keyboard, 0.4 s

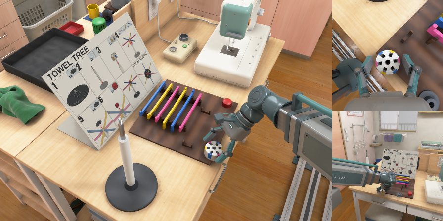R 155 775 531, -57 80 -20, -34 0 94, 76. Camera 808, 0 74 67, 100 0 0

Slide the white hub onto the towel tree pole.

> x40
